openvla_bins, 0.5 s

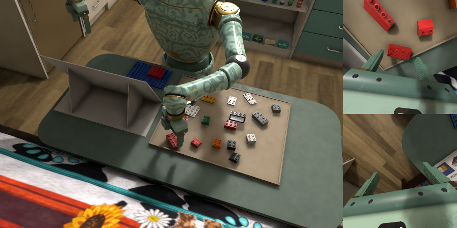R -408 -407 1336, -2 64 77, 64 60 -48, 110. L 9 81 1105, -2 65 76, 46 68 -57, 80. Base. Camera 957, 2 -64 -77

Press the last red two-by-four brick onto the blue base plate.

128 128 128 128 128 128 255 127 141 144 129 127 126 186 128 128 128
